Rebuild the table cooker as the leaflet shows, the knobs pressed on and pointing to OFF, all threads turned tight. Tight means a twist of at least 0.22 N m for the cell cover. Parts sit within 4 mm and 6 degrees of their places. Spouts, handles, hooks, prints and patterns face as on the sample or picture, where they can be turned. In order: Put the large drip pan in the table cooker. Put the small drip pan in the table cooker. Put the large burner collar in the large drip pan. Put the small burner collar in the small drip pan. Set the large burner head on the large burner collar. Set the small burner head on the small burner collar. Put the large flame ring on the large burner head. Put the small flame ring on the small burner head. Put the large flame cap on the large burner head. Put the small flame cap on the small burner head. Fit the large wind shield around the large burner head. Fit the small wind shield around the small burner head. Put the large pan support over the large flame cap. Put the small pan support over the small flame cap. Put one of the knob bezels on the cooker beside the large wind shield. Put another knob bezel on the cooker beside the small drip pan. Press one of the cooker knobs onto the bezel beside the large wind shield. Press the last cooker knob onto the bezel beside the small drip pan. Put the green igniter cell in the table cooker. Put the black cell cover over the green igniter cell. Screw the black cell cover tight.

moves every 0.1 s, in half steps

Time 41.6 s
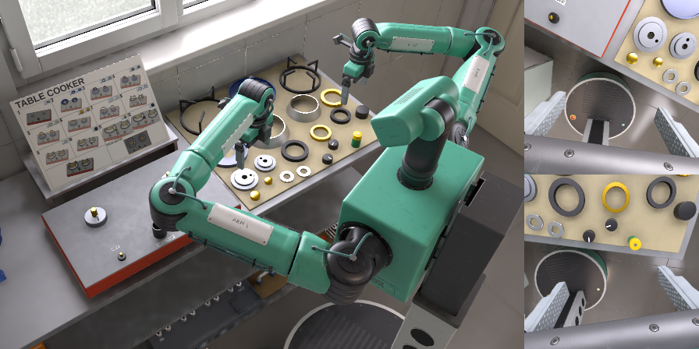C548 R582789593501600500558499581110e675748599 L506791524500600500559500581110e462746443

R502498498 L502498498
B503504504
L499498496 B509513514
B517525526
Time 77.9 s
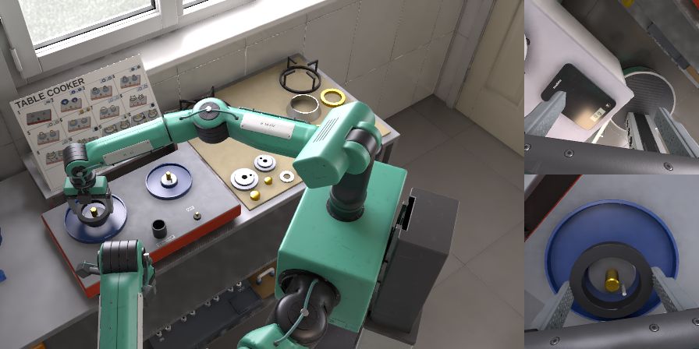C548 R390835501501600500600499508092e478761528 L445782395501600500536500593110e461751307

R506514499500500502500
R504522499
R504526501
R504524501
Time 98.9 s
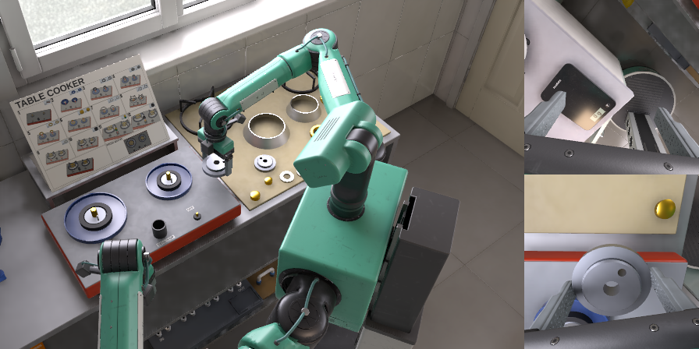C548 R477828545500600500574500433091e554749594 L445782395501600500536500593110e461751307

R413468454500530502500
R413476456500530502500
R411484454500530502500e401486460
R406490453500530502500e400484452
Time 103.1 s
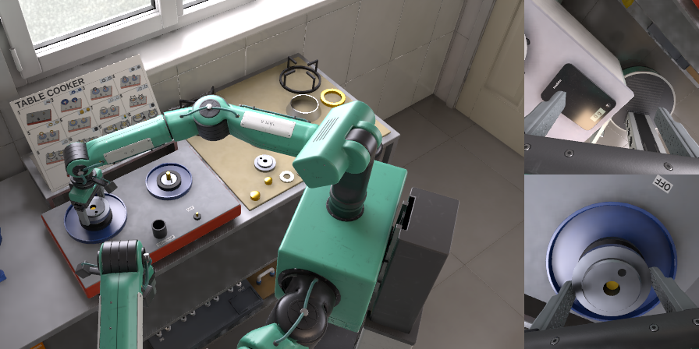C548 R390834501500600500476500403091e479760529 L445782395501600500536500593110e461751307

R504508501
R504508501
R504508501
R504508501
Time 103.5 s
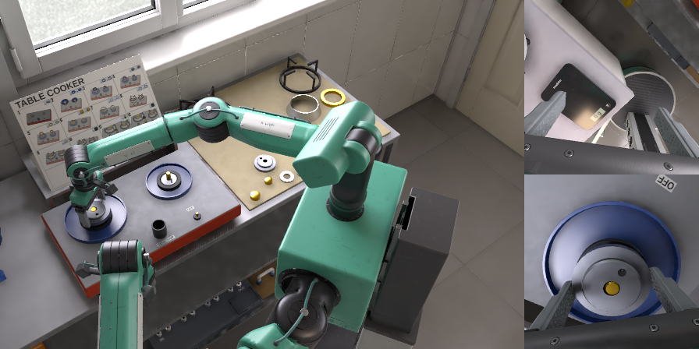C548 R390837501500600500476500403091e479761529 L445782395501600500536500593110e461751307

R502508502
R502508502
R504506501500500500514
hold
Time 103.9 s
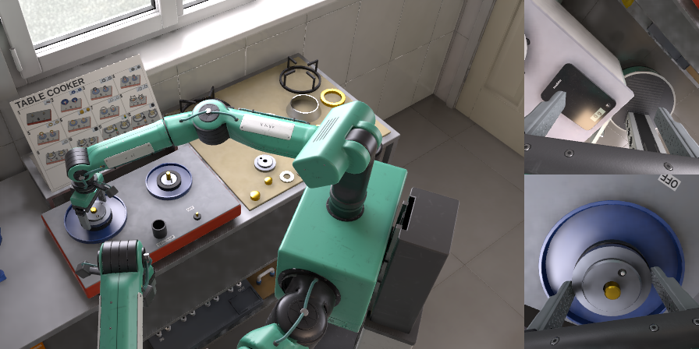C548 R390839502500600500476500403104e478763528 L445782395501600500536500593110e461751307

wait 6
R504498499
hold
hold
hold
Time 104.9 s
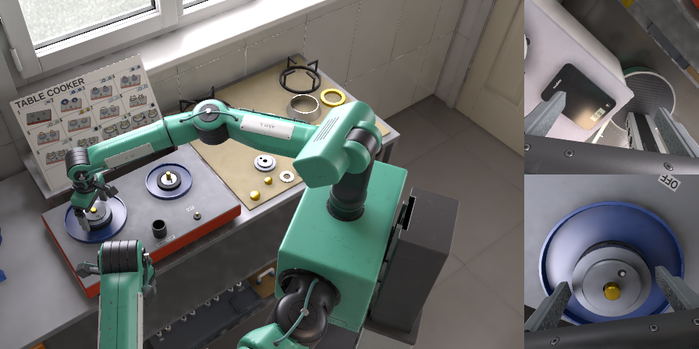C548 R390839501500600500476500403105e478763528 L445782395501600500536500593110e461751307

R504480499
R506458501
R513442508
R526438514500500500485
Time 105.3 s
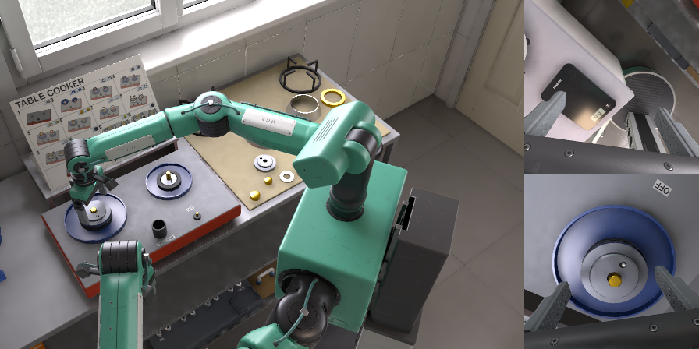C548 R392830502500600501476501403105e479758531 L445782395501600500536500593110e461751307

R546450526
R566470539e539460577
R584486549e549466588
R593496553
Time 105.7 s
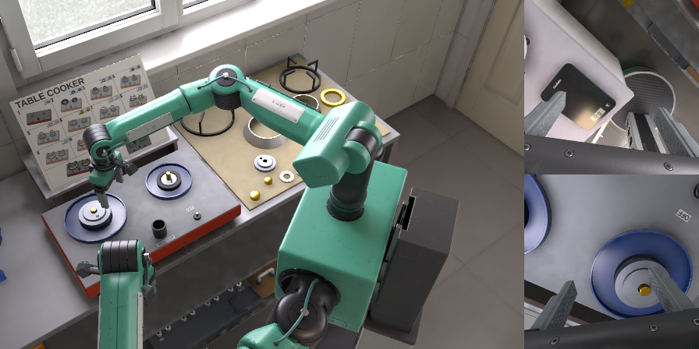C548 R406824511499600501476501403090e488748548 L445782395501600500536500593110e461751307

R597500555
R597500555500502498500
R595500555
R595500553
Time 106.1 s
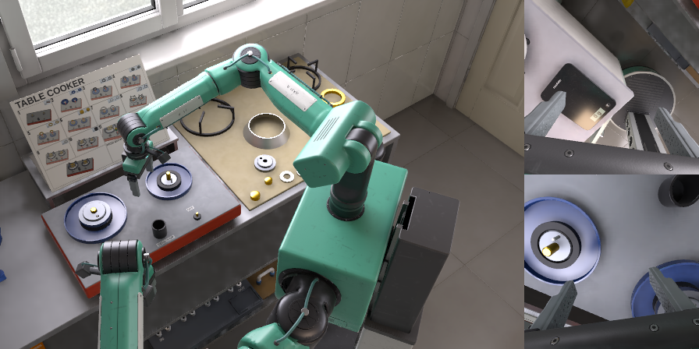C548 R427824523500600501475501403090e504745567 L446782395501600500536500593110e461751307

R595500553
R597500555
R597500555
R595500555e586496550
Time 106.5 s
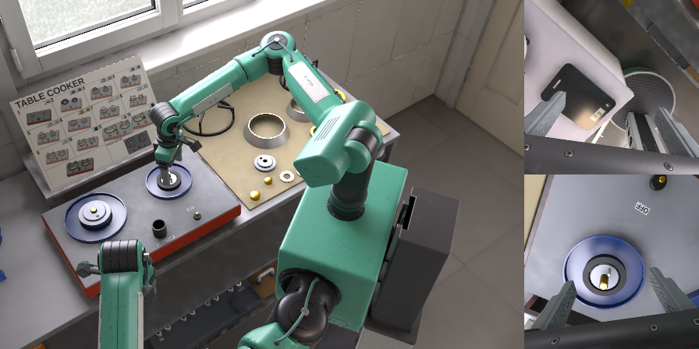C548 R447824535500600501475500403090e523744581 L446782395501600500536500593110e461751307

R595502553e589496546
R595502553
R593508553500502498500
R593516553
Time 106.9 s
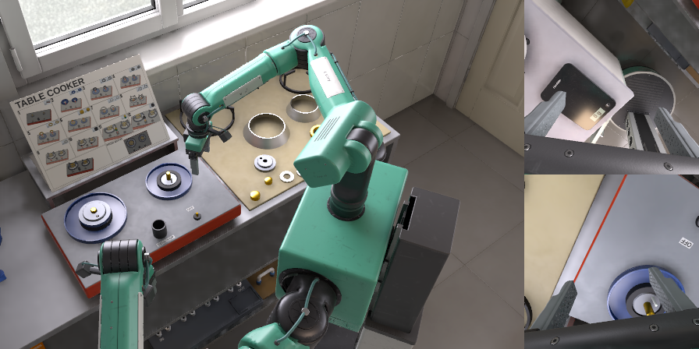C548 R467825547500600501474500403090e544744591 L446782395501600500536500593110e461751307

R590522552
R590526550
R590530550
R590530550e602524509
